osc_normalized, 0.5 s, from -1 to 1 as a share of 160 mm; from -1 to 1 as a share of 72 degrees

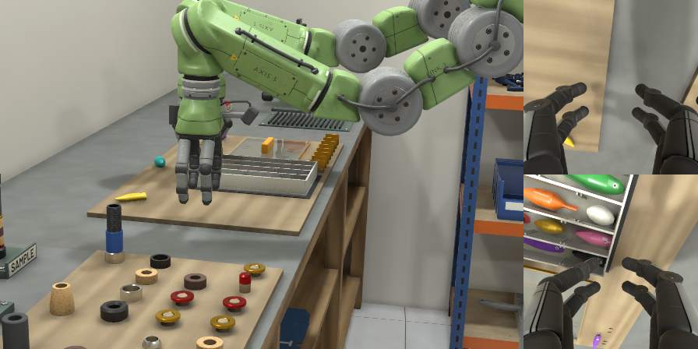R 596 -93 866, 0 -6 -100, 98 19 -1, 29, tips 18 -22 146, 18 23 146, -18 23 146, -18 -23 146. L 544 236 870, 0 0 -100, 0 100 0, 63, tips 18 40 146, 18 -40 146, -18 -39 146, -18 39 146. Base. Camera 320 1562 1262, 9 -96 -26, -99 -10 3

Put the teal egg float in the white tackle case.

[0.515, -0.135, -0.002, -0.003, -0.003, 0.189, 0.50, 0.000, 0.000, 0.000, 0.000, 0.000, 0.000, 0.000, 0.000, 0.000, 0.000, 0.000, 0.000, 0.002, 0.000, -0.002, 0.000, 0.000, 0.000, 0.00, 0.000, 0.000, 0.000, 0.000, 0.000, 0.000, 0.000, 0.000, 0.000, 0.000, 0.000, 0.000, 0.000, 0.000, 0.000]
